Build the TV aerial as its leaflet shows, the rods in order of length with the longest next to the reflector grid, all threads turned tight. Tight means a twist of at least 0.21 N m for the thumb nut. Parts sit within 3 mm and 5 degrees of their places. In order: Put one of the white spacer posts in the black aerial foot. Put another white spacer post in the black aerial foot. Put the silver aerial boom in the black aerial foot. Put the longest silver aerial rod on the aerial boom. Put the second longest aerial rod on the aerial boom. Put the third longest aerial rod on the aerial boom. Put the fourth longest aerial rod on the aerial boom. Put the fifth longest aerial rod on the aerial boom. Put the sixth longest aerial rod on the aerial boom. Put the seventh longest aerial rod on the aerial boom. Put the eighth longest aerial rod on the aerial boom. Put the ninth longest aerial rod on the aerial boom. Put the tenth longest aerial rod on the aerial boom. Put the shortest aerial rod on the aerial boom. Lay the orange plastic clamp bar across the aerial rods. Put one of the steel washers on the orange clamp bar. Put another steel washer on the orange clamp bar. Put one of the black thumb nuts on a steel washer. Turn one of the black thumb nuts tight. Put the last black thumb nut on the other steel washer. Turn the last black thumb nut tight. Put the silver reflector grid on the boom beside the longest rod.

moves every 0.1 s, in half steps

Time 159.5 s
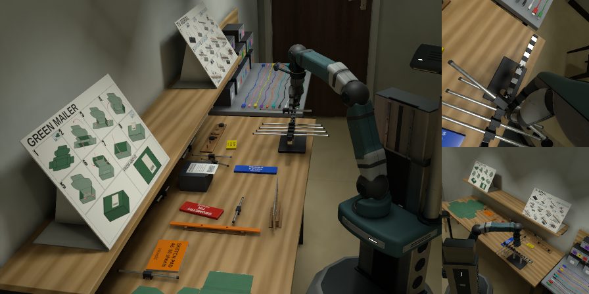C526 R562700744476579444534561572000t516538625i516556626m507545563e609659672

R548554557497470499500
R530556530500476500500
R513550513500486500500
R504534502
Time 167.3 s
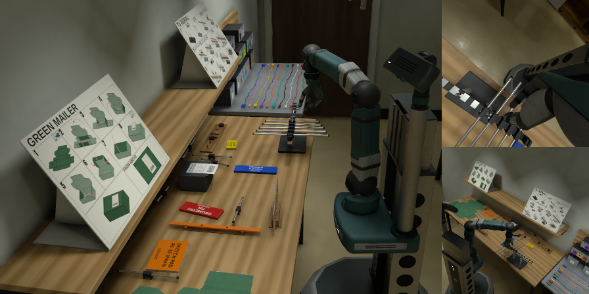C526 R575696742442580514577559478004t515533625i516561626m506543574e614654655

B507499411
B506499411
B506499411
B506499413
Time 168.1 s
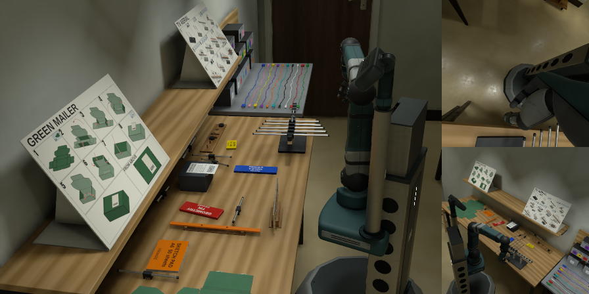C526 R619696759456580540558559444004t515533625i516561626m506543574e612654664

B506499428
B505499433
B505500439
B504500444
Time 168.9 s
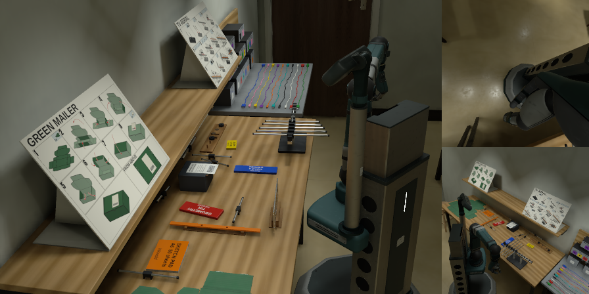C526 R649696758470580551538559429004t515533625i516561626m506543574e613654670

B501500479
B501500486
R497500499
B501500504
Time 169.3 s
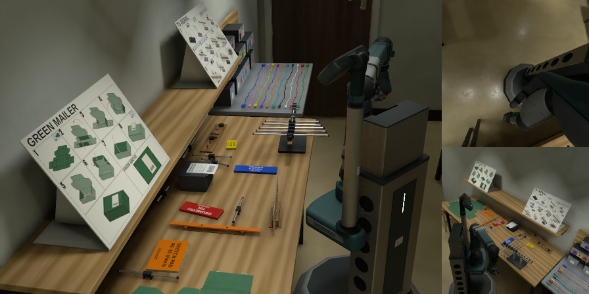C526 R651696757472580552536559428004t515533625i516561626m506543574e614654670

B504500518
B507500534
R498500504 B511500550
R498500501 B513500562
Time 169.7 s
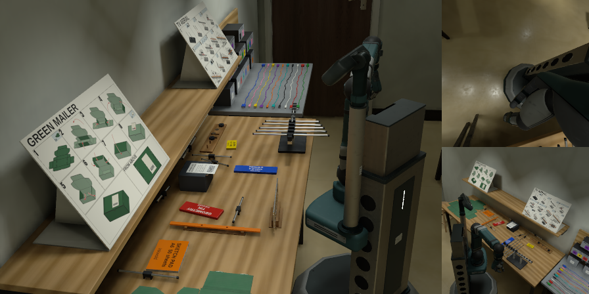C526 R639696762467580549543560432004t515533625i516561626m506543574e611654672

B515501571
B516501576
B517501577
R498500501 B517501575
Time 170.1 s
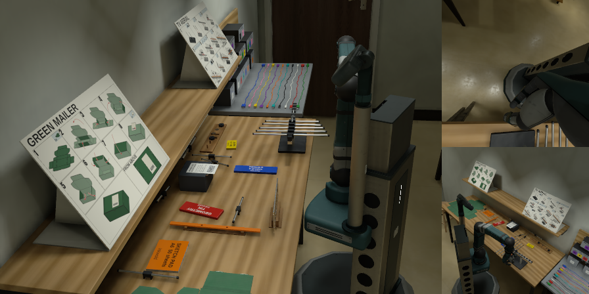C526 R611696768457580541556559443004t515533625i516561626m506543574e603654674

B515501570
B513501561
R502500499 B511500548
B508500534
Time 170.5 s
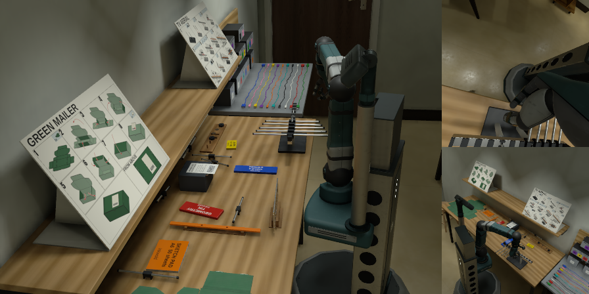C526 R590697769451580534565559453004t515533625i516561626m506543574e597654674

B504500518
R503500501
R503500501
hold
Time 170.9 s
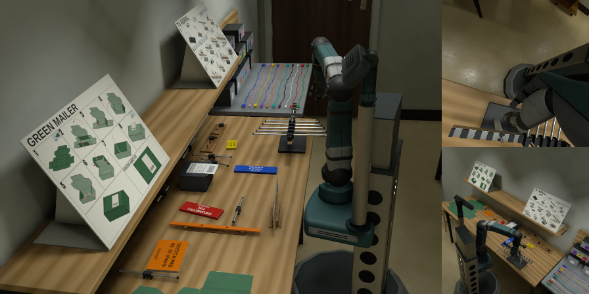C526 R587697769450580533566559454004t515533625i516561626m506543574e596654674

hold
hold
R494500499
R471502493504492499500
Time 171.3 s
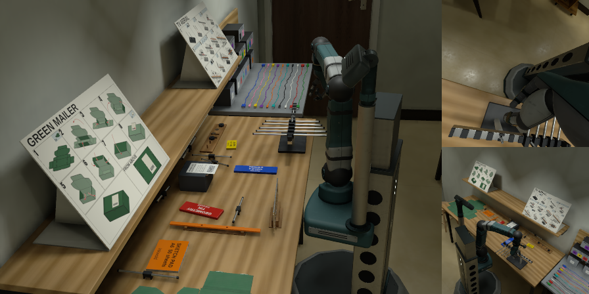C526 R587697769450580533566560454004t515533625i516561626m506543574e596654674

R442506486510484501500
R411508478516474502500
R388510474518468502500
R375512471521466506500
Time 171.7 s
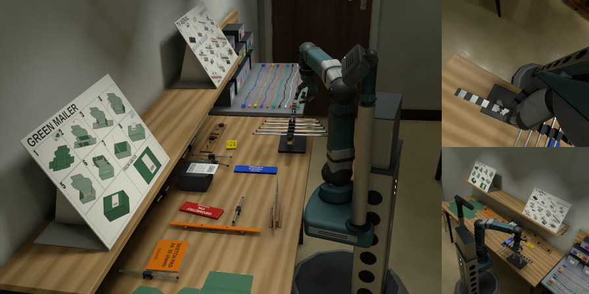C526 R567698764443576531572565474004t515533625i516561626m506543574e597654668

R371516469519466507500
R371518469518468509500
R368520468519468511500
R368522468518470512500
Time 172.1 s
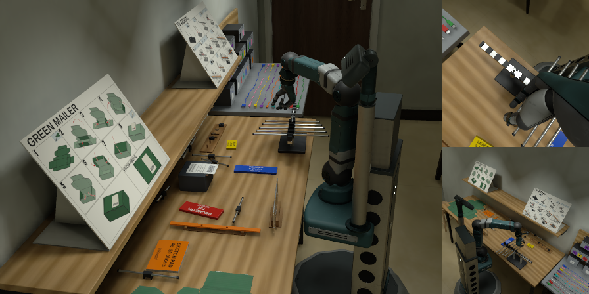C526 R541702758432568527571571499004t515533625i516561626m506543574e600654664

R368526468516472513500
R368532468514476514500
R367536466513478516500
R368540468511480517500
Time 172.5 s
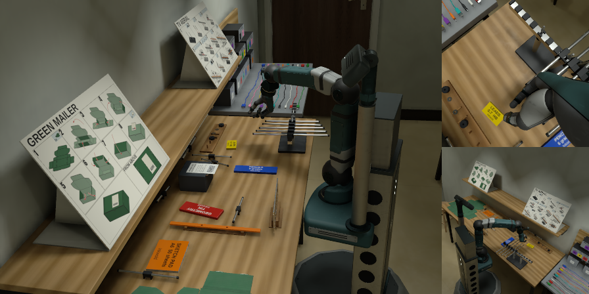C526 R515708753422559520562576518004t515533625i516561626m506543574e599654668

R371546469511482517500
R373550469508486516500
R376554470506488516500
R378558473502492513500
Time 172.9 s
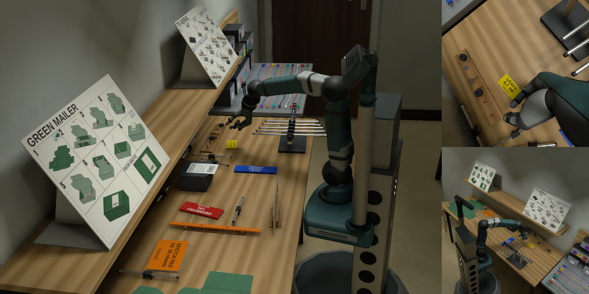C526 R490718747414549515551581527004t515533625i516561626m506543574e592654675

R380562475498496511500
R380566479493500507500
R381566484488504501500
R385564490482510491500
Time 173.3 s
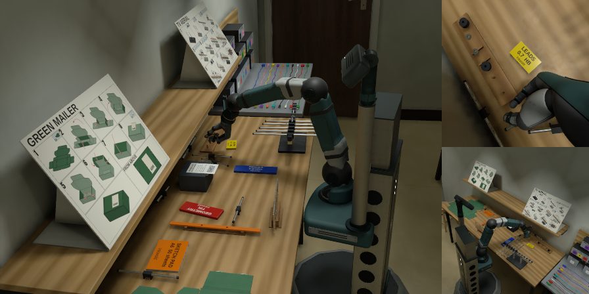C526 R466731744413548512550584521004t515533625i516561626m506543574e574658684

R393558495475516481500
R410542505471522471500
R427526513470526462500
R451510516473524460500
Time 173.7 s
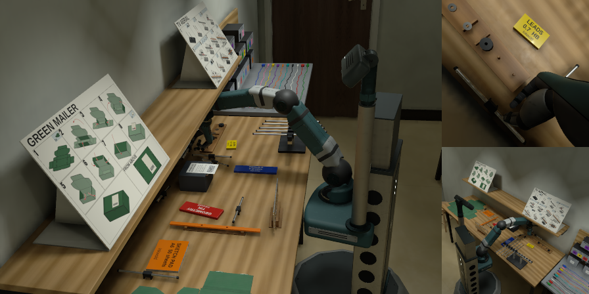C526 R450740745429569513569572495004t515533625i516561626m506543574e549672695

R468500517477522462500
R486494512486514476500
hold
hold
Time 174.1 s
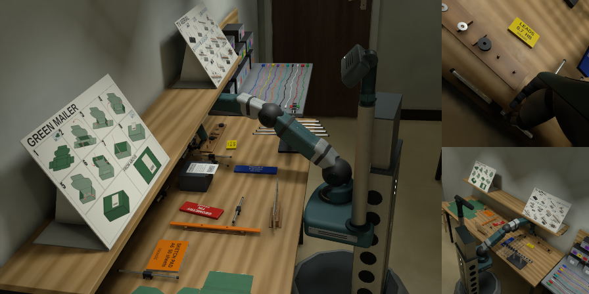C526 R447740747441580512578560483004t515533625i516561626m506543574e534688702

hold
R492508503500500500500
R486518504
R483522504
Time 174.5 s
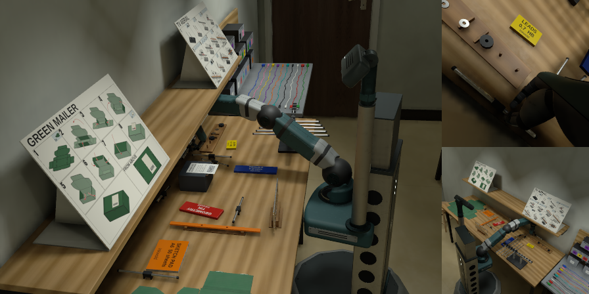C526 R446742747441580512578560483004t515533625i516561626m506543574e533690702

R488518503
R493510500
hold
hold
hold
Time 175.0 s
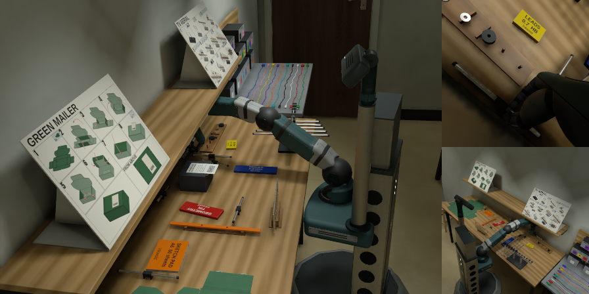C526 R444744747441580512578560484004t515533625i516561626m506543574e532693703

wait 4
R497500499
hold
R500500500
hold
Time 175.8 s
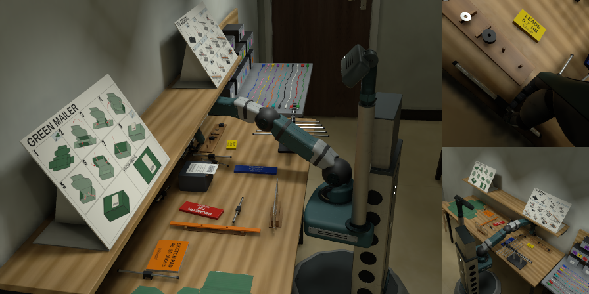C526 R444744747441580512578560483004t515533625i516561626m506543574e531693703

Rt500506500i500495500
hold
Rt500506500i501494500
Rt500501500
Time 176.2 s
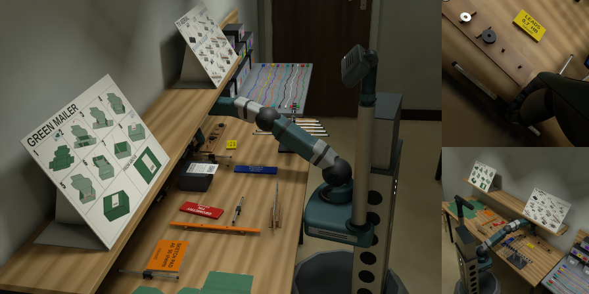C526 R444744747441580512578560484000t515537625i516557626m506543574e531693703

Rt501505498i501494498
Rt501509496i501491496m501500497
R498492501503500505500
R497478502506500513500t501510497m500500497
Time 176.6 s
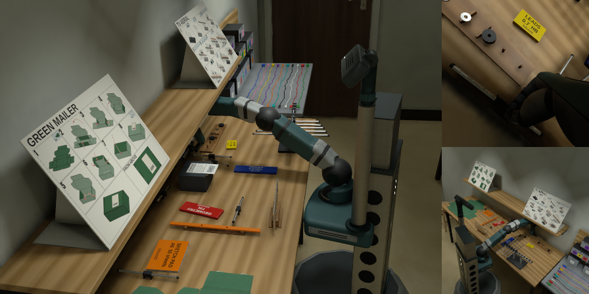C526 R444744748440579513577561484000t515538624i516556625m507543572e532692703

R501472504511500524500i501492498m500500497
R511482505517500537500m500500497
R525490505522500543500
R547480502522498540500m500500497
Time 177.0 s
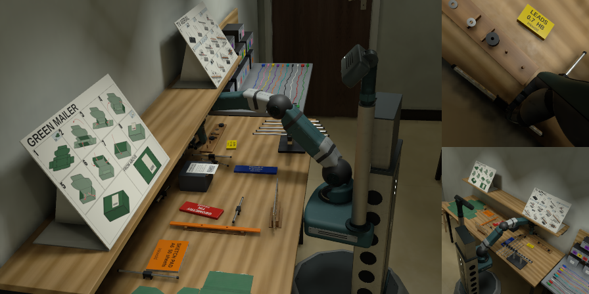C526 R445739749424561521561579492000t515538624i516556626m507544568e545675697

R565466500521496534500
R575458500518494524500
R575458500516492513500m500500497
R566464502513492506500
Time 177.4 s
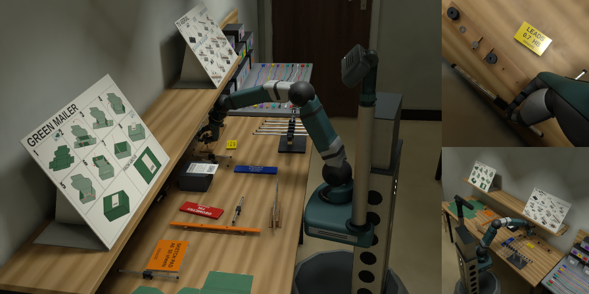C526 R458731749413543525546589506000t515538624i516556626m507544566e565662689

R553470500510492501500
R531484503i502491497m500501498
R512494504
hold
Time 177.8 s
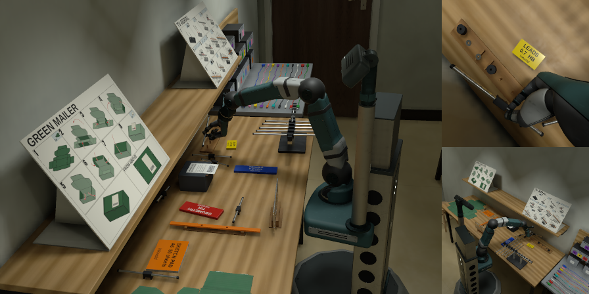C526 R466727749412541524545589511000t515538624i517556626m507545563e572659686

R500500500
R503500501
R523488502502500499500
R550474503502498496500
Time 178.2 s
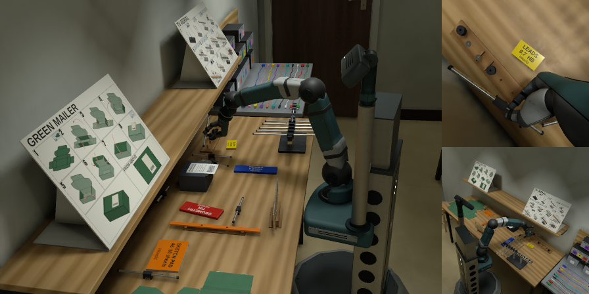C526 R467726749412542524545588512000t515538624i517556626m507545563e573658685

R577460504505492489500
R597454508507486481500
R609446511508478476500
R615442514507472471500
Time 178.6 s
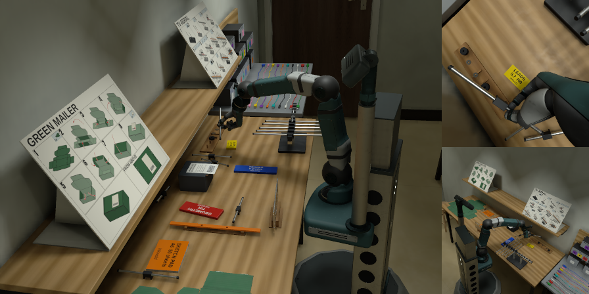C526 R486717750415550518553582520000t515538624i517556626m507545563e585655679

R619442516507466467500
R622444517504458466500
R625450518502452463500
R627456521498446465500
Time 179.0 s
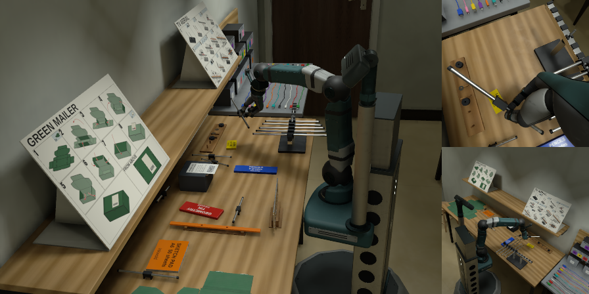C526 R511707752427569497562568539000t515538624i517556626m507545563e593654674

R628466523497442466500
R630476521493438468500
R631488520489434473500
R632498518487432477500
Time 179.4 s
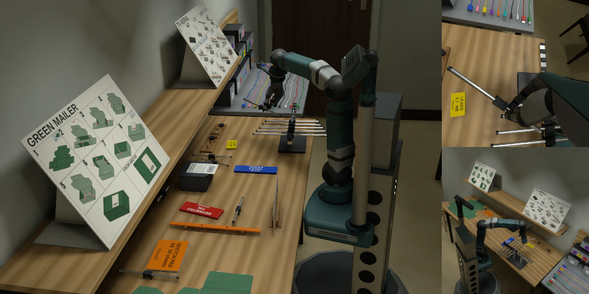C526 R537702754451581468554557562000t515538624i517556626m507545563e595654674

R628506518485434481500
R621514515484438487500
R600524513486446493500
R579532510488456496500
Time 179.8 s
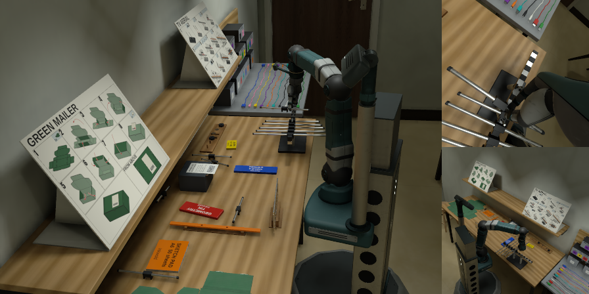C526 R562704756478580444529560575000t515538624i517556626m507545563e594654677

R548536507492472498500t502508498
R521538503
R502526499
hold
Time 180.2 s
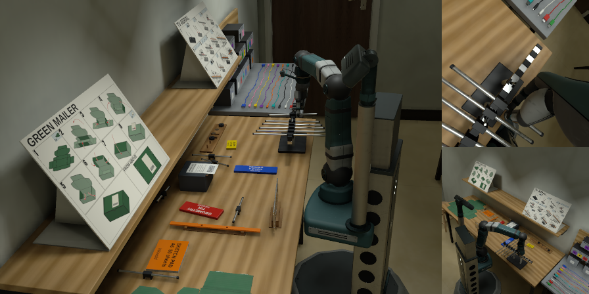C526 R569711756486578439520563575000t516538625i517556626m507545563e594654679

hold
hold
R501500502497498499500
R501504504492496498500
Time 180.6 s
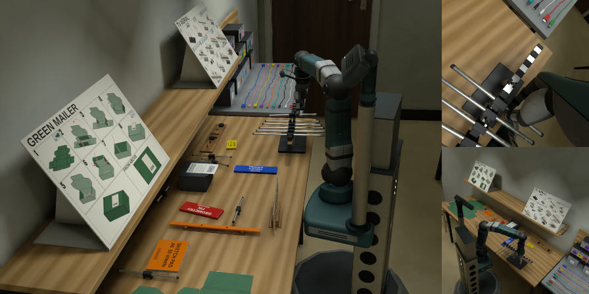C526 R569711756486578439520563575000t516538625i517556626m507545563e594654679

R499510506489496498500
R499516506486498497500
R498514504
R499512503
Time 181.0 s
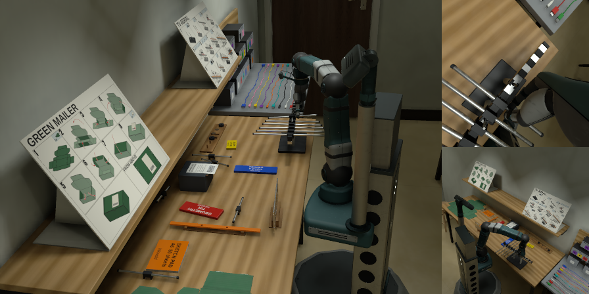C526 R569713757488573432520568570000t516538625i517556626m507545563e593655685

R502506499
R504504499500502500500
R503504501
R500504500
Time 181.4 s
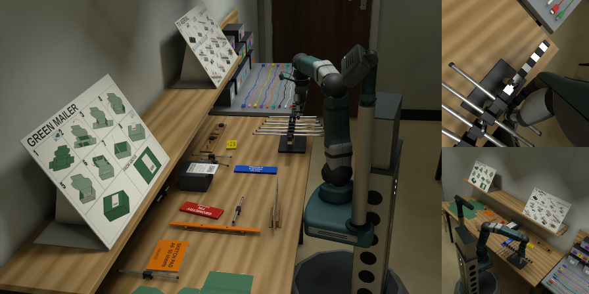C526 R569715757488573432520568570000t516537625i517556626m507545563e593655685

R496502498
R498502497
R499502498
R500504500
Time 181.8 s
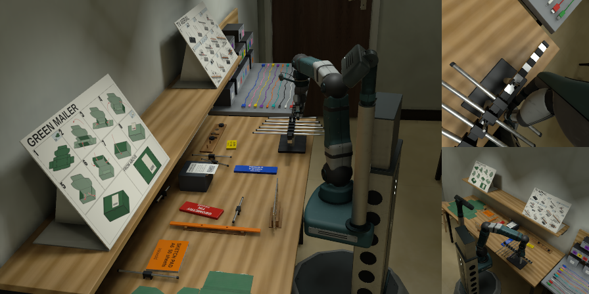C526 R569715757488573433520568570000t516537625i517555626m507545563e593655684

hold
hold
hold
hold
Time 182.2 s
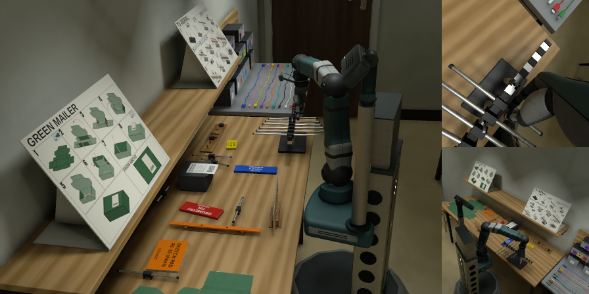C526 R569715757488573433520568570000t516537625i517555626m507545563e593655684

hold
Rt501505499i500496499
Rt501500500i500499500
Rt500498500i500502500
Rt500496500i500504500
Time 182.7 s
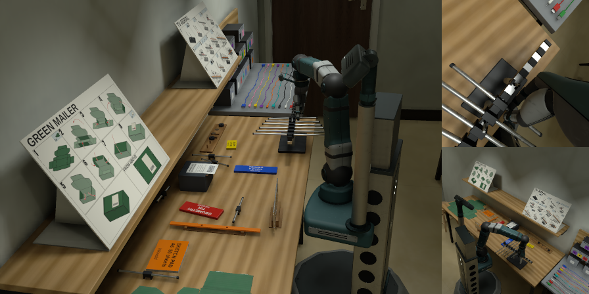C526 R569715757488573433520568570000t516535625i517557626m507545563e593655684

Rt500496500i500505500
Rm500500501
Ri499502500m500500502
Rt499500499m500499507
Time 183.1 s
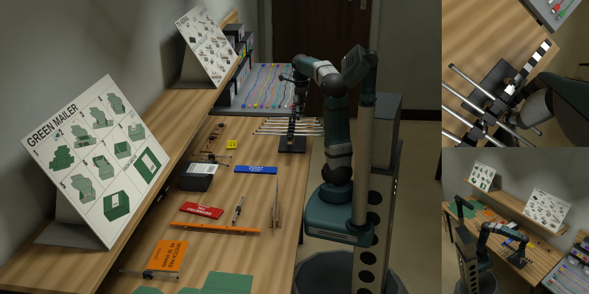C526 R569715757488573433520568570006t516532625i516561626m507545564e593655684

Rm500499505
Rm500498505
R501486509i500499499m500498504
R504464524500502500500m500499504
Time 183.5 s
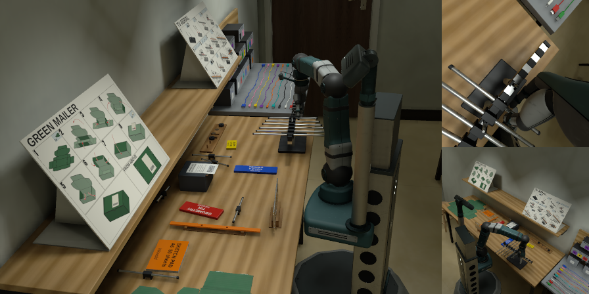C526 R569714758488573433520568570004t515533624i516561625m507542571e593655685

R507440529500504500500
R511426519500504500500
R506428506m500501501
R498442497
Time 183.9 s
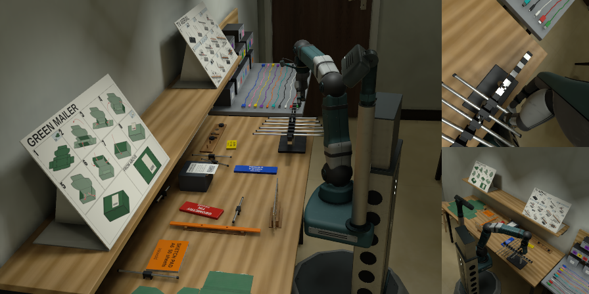C526 R570700761486573433522568570004t515533624i516560625m507543573e592656689

R494464494500498500500m500501501
R495484496
hold
hold
hold
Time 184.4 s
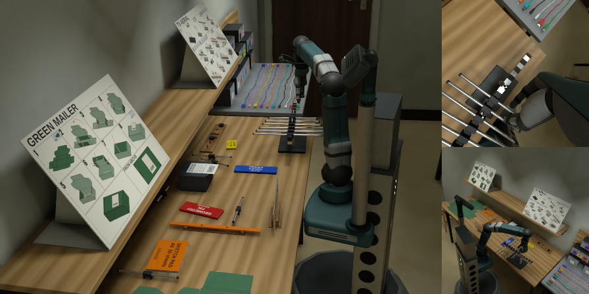C526 R569696761487573433521568570004t515533624i516560625m507543574e592656689

B500500502
B500500508
B500500517
B500500527
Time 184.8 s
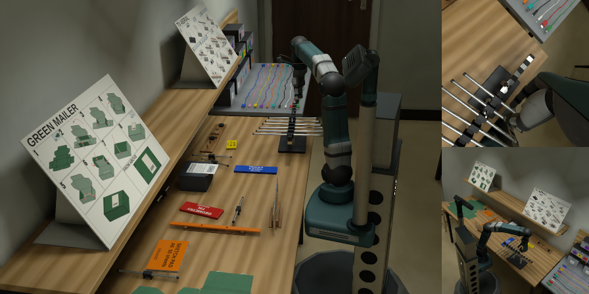C526 R566696760489573433519568571004t515533624i516560625m507543574e592656689

R499500498 B500500536
B500500544
B500500551
R500500500500498500500 B500500558
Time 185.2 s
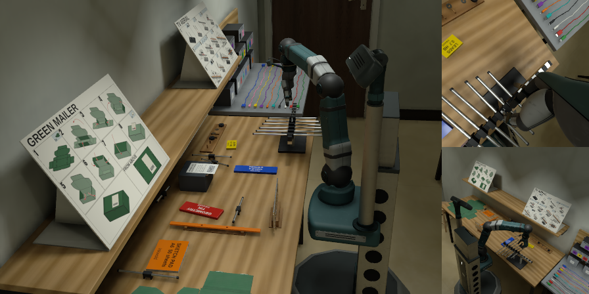C526 R555696753498573432510568573004t515533624i516560625m507543574e589656686

R499500498 B500500565
B500500571
B500500576
B500500580
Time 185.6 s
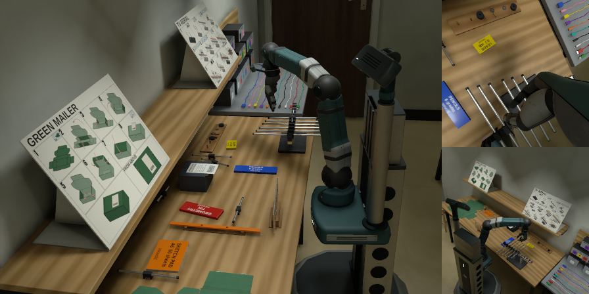C526 R538696740513573433494568573004t515533624i516560625m507543574e585656682

B500500583
B500500585
B500500587
B500500588
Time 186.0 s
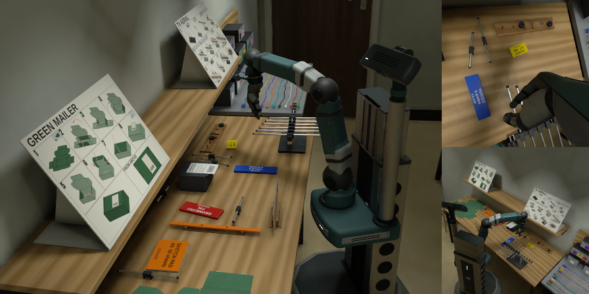C526 R522696720528573438477568569004t515533624i516560625m507543574e582656675

B500500587
B500500585
B500500582
B500500578
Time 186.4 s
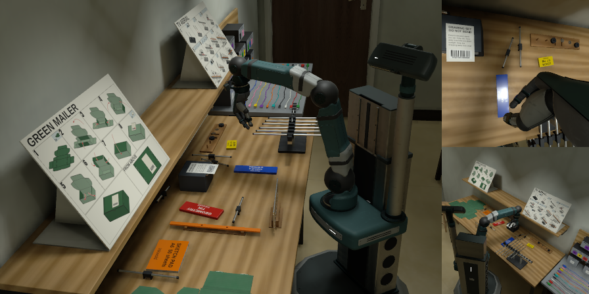C526 R512696697543573446461568562004t515533624i516560625m507543574e581656668

B500500573
B501500568
B501500562
R498500501 B500500555
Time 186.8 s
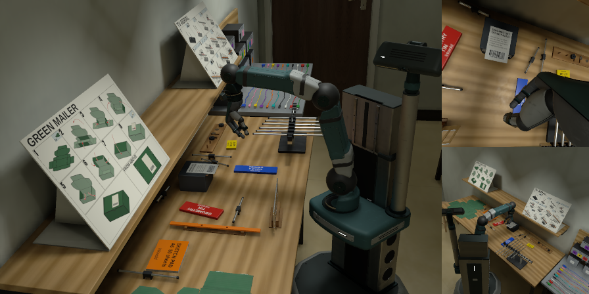C526 R507696678552573456450568553004t515533624i516560625m507543574e581656663

B500500547
B500500539
B500500531
R501500502 B500500522
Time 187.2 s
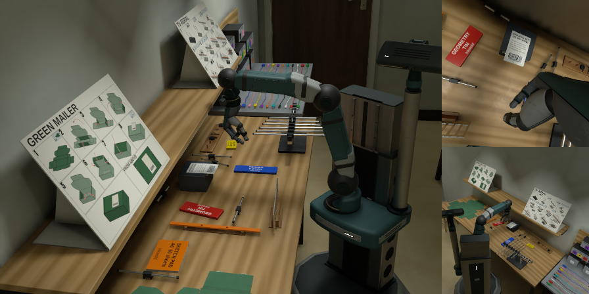C526 R506696667556573461444568547004t515533624i516560625m507543574e581656659

B500500513
R499500503
B500500501
B500500502
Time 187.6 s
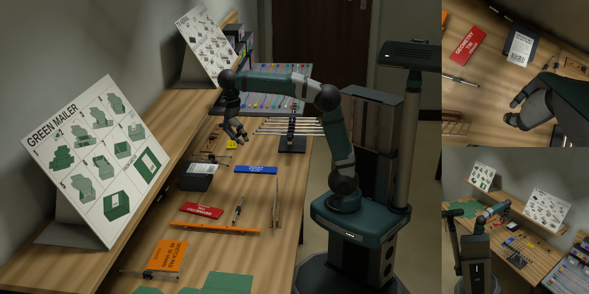C526 R506696666557573462444568547004t515533624i516560625m507543574e581656659

B500500504
B500500507
B500500508
B500500510
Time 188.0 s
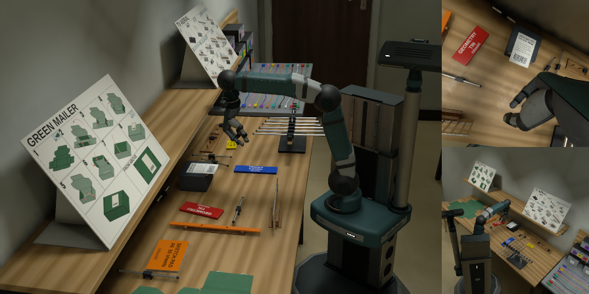C526 R506696664558573463443568545004t515533624i516560625m507543574e581656658

B500500511
B500500513
B500500514
B500500516
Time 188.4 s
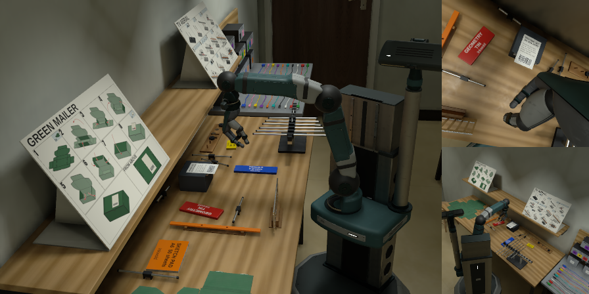C526 R507696660559573465441568543004t515533624i516560625m507543574e582656657

B500500516
B500500517
B500500518
B500500519
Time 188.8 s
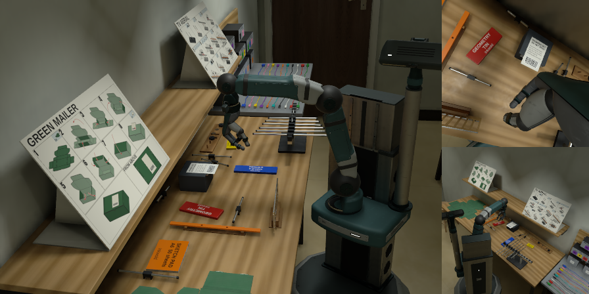C526 R507696655561573468439568540004t515533624i516560625m507543574e582656656

B500500518
B500500518
B500500518
B500500519
